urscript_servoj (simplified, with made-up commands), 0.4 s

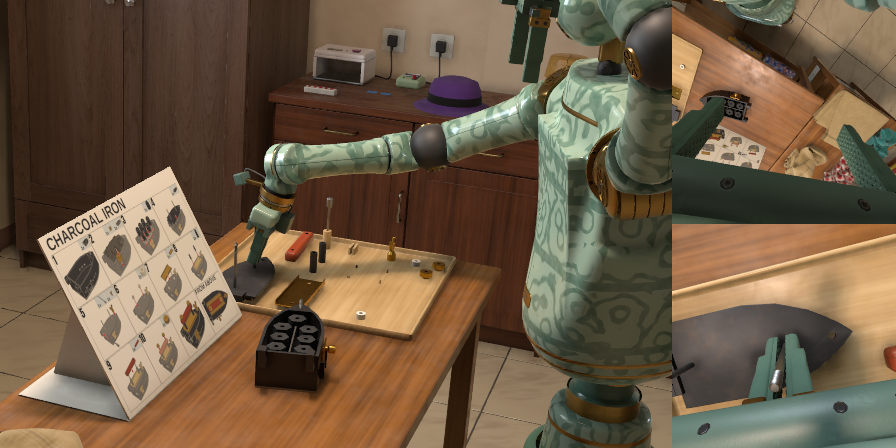R joints 61 35 -54 64 74 -88 -116, 628 -347 827, 28 -9 -96, -28 -96 1, 6. L joints -5 131 74 110 -87 146 -172, 244 227 1351, 4 0 -100, -1 100 0, 110. Torso joints 325. Base. Camera 499 1714 1635, -1 -94 -33, -100 -1 6
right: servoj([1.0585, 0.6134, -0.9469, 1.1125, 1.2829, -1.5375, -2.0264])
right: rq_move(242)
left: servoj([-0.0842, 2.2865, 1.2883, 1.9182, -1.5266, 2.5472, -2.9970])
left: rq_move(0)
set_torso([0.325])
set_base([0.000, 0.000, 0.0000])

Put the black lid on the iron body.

right: servoj([1.1291, 0.6633, -0.9379, 1.3629, 1.4418, -1.8079, -1.7971])
right: rq_move(254)
left: servoj([-0.0838, 2.2843, 1.2877, 1.9199, -1.5271, 2.5473, -2.9973])
set_base([0.000, 0.000, -0.0004])
